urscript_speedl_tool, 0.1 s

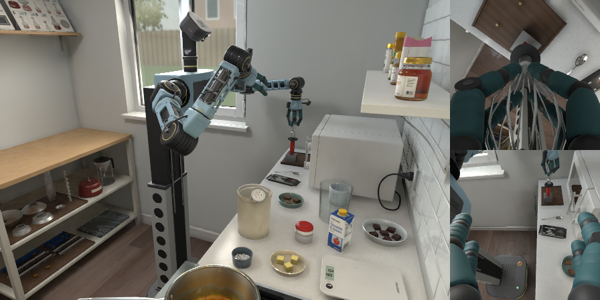R 91 149 1164, 24 48 84, 94 12 -33, 112, tips 19 -66 131, 19 66 131, -19 66 131, -19 -66 131. L 380 419 1641, 0 100 0, 22 0 -98, 5, tips 20 10 129, 19 -11 130, -19 -10 130, -19 12 130. Base. Camera 650, 0 33 94, 100 1 0

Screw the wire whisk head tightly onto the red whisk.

speedl(in_tool([0.000, 0.000, 0.000, 0.00, 0.00, 0.00]), a=5) # right
rq_move(0) # right
set_thumb([0.000, 0.000, 0.000]) # right
set_index([0.000, 0.000, 0.000]) # right
set_middle([0.000, 0.000, 0.000]) # right
set_ring([0.000, 0.000, 0.000]) # right
speedl(in_tool([-0.005, -0.010, -0.001, 0.00, 0.00, 0.81]), a=5) # left
rq_move(255) # left
set_thumb([0.000, 0.000, 0.000]) # left
set_index([0.000, 0.000, 0.000]) # left
set_middle([0.000, 0.000, 0.000]) # left
set_ring([0.000, 0.000, 0.000]) # left
set_base([0.000, 0.000, 0.00])
